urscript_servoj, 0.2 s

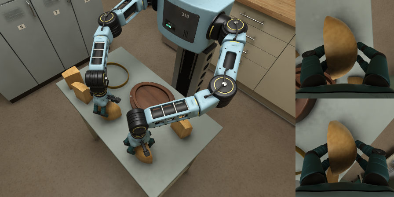R joints 79 3 -86 49 -100 85 -160, 578 -28 870, 0 0 -100, 91 42 0, 43, tips 19 -29 130, 19 30 131, -19 30 131, -19 -29 131. L joints 79 31 -87 63 -97 83 10, 589 218 864, 0 0 -100, 93 -37 0, 53, tips 19 35 131, 19 -35 131, -19 -35 131, -19 35 131. Torso joints 681. Base. Camera 780 458 1655, -40 -40 -82, -71 71 0
servoj([1.3868, 0.0575, -1.4998, 0.8470, -1.7518, 1.4890, -2.7890]) # right
rq_move(157) # right
set_thumb([0.019, -0.029, 0.130]) # right
set_index([0.019, 0.030, 0.131]) # right
set_middle([-0.019, 0.030, 0.131]) # right
set_ring([-0.019, -0.029, 0.131]) # right
servoj([1.3847, 0.5467, -1.5195, 1.1050, -1.6954, 1.4540, 0.1774]) # left
rq_move(134) # left
set_thumb([0.019, 0.035, 0.131]) # left
set_index([0.019, -0.035, 0.131]) # left
set_middle([-0.019, -0.035, 0.131]) # left
set_ring([-0.019, 0.035, 0.131]) # left
set_torso([0.681])
set_base([0.000, 0.000, 0.0000])

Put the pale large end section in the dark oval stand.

servoj([1.4528, 0.0798, -1.4713, 0.8991, -1.7221, 1.5622, -2.7656]) # right
rq_move(191) # right
set_thumb([0.019, -0.005, 0.122]) # right
set_index([0.019, -0.008, 0.115]) # right
set_middle([-0.019, -0.008, 0.115]) # right
set_ring([-0.019, 0.007, 0.115]) # right
servoj([1.3825, 0.5497, -1.5200, 1.1093, -1.6967, 1.4503, 0.1793]) # left
rq_move(177) # left
set_thumb([0.019, 0.011, 0.124]) # left
set_index([0.019, 0.001, 0.118]) # left
set_middle([-0.019, 0.001, 0.118]) # left
set_ring([-0.019, -0.001, 0.119]) # left
